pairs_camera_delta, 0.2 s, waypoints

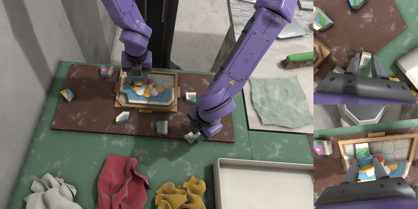R -69 -94 776, -5 47 88, 100 0 6, 43. L 134 93 710, -5 47 88, 56 75 -37, 37. Camera 704, 5 -47 -88

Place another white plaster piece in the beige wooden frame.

R: position x=+0 y=+2 z=+3 rotation rx=-0.1 ry=+0.0 rz=+0.0 grip=-9 | L: position x=+0 y=+3 z=+5
